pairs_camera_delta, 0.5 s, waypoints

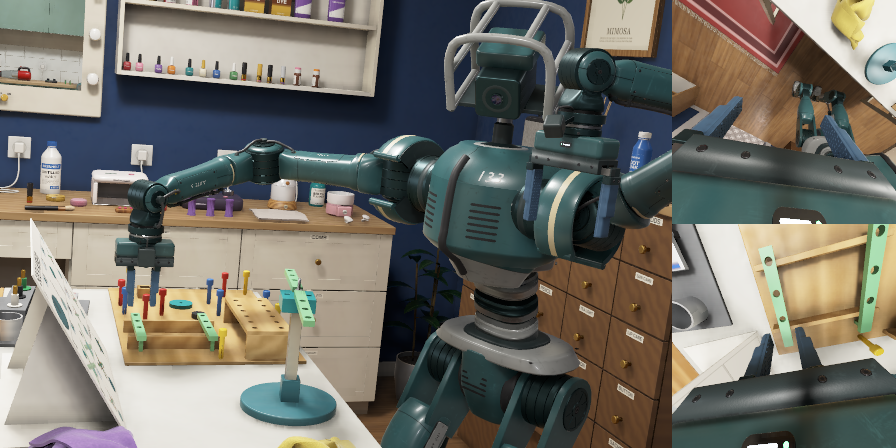R -386 151 1792, -10 98 17, 95 4 32, 32. L 323 -5 1269, -10 98 17, -64 -20 74, 110. Base. Camera 603, 10 -98 -17

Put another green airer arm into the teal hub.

R: position x=-6 y=+55 z=+11 rotation rx=+0.0 ry=+0.1 rz=+0.4 | L: position x=+0 y=+0 z=+0
